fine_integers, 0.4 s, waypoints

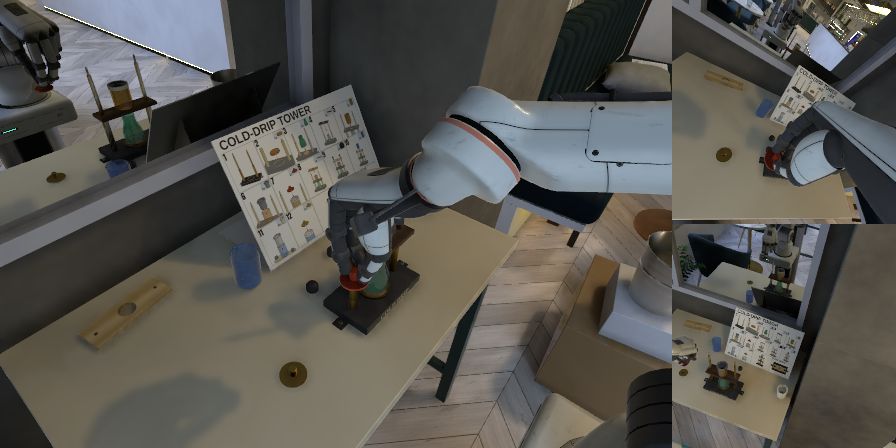R 475 33 250, 2 1 -100, 95 -31 1, 3, tips 20 53 176, 34 80 178, 9 74 177, -14 60 80, -31 59 72. Base. Camera 221 393 689, 49 -60 -64, -76 -65 2
47501,3350,24957,25346,18460,261,286,2043,5283,17624,3434,7974,17842,883,7424,17655,-1388,6047,7956,-3106,5948,7248,0,0,0

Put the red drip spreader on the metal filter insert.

48308,-1632,29551,22867,21381,173,0,2444,5883,17524,3234,7274,17642,885,7489,17627,-1406,6009,7981,-3054,5944,7251,-2,7,0
